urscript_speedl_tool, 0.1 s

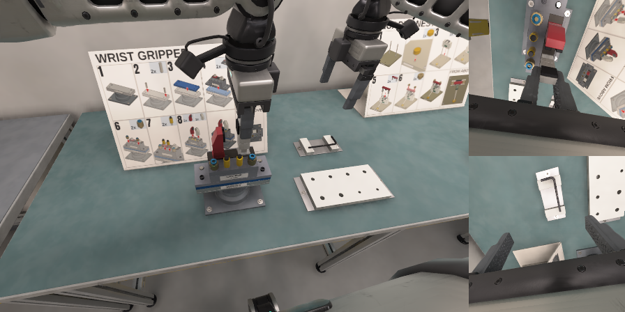R 252 257 432, 0 100 0, 16 0 -99, 110. L 19 243 277, 0 100 0, -16 0 99, 21. Base. Head -13 50. Camera 1308, 0 76 65, 100 0 0

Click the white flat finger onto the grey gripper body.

speedl(in_tool([0.000, 0.000, 0.000, 0.00, 0.00, 0.00]), a=5) # right
rq_move(0) # right
speedl(in_tool([-0.001, -0.001, 0.018, 0.00, 0.00, 0.00]), a=5) # left
rq_move(254) # left
set_base([0.000, 0.000, 0.00])
set_head([0.00, 0.00])
